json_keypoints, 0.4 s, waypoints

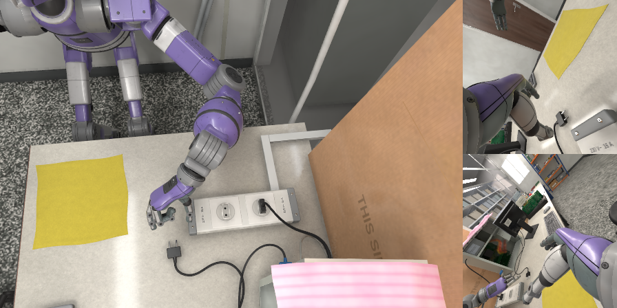R 544 -129 271, 14 96 -25, 94 -21 -26, 96, tips 15 -12 123, 21 106 124, 4 106 125, -13 107 122. L 648 237 109, 56 3 -83, -10 99 -3, 48, tips 15 -4 124, 15 -89 125, 6 -44 74, -10 -40 66. Camera 852 292 958, -39 13 -91, 14 99 8
{"right": {"points": [526.7, -243.6, 301.3, 489.0, -116.7, 286.2, 598.2, -140.9, 255.6], "thumb": [14.9, -12.0, 123.1], "index": [21.1, 105.6, 124.2], "middle": [3.9, 106.3, 125.3], "ring": [-12.6, 106.7, 121.6]}, "left": {"points": [580.7, 233.5, 207.6, 644.9, 270.5, 107.4, 651.5, 203.0, 109.6], "thumb": [15.4, -3.7, 124.0], "index": [14.7, -89.3, 125.1], "middle": [5.8, -43.7, 73.9], "ring": [-10.0, -39.8, 65.9]}}

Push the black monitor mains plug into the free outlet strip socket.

{"left": {"points": [596.9, 227.3, 165.9, 663.5, 265.3, 67.6, 667.4, 197.8, 67.4], "thumb": [15.4, -3.8, 124.0], "index": [15.0, -89.3, 125.0], "middle": [5.8, -43.7, 74.0], "ring": [-10.1, -39.8, 66.0]}}
